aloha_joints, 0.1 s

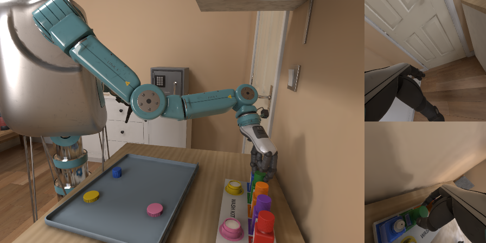R joints 43 21 -3 58 -18 -95 84, 523 -503 113, 0 0 -100, -11 -99 0, 15, tips 12 27 124, 19 68 126, 7 45 63. L joints -25 52 -4 117 21 -44 35, 336 368 43, 0 0 -100, -100 0 0, 96, tips 15 12 123, 21 -106 124, 4 -106 125. Torso joints 382. Base. Camera 111 -915 419, 37 89 -28, 93 -38 2
[-0.429, 0.901, -0.077, 2.045, 0.365, -0.774, 0.610, 1.00, 0.015, 0.012, 0.123, 0.021, -0.106, 0.124, 0.004, -0.106, 0.125, 0.747, 0.367, -0.054, 1.013, -0.323, -1.653, 1.462, 0.15, 0.012, 0.027, 0.124, 0.019, 0.068, 0.126, 0.007, 0.045, 0.063, 0.382, 0.000, 0.000, 0.000]

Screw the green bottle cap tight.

[-0.429, 0.901, -0.077, 2.045, 0.365, -0.774, 0.610, 1.00, 0.015, 0.012, 0.123, 0.021, -0.106, 0.124, 0.004, -0.106, 0.125, 0.750, 0.369, -0.053, 1.020, -0.322, -1.662, 1.458, 0.17, 0.013, 0.025, 0.124, 0.019, 0.070, 0.126, 0.007, 0.045, 0.063, 0.382, 0.000, 0.000, 0.000]
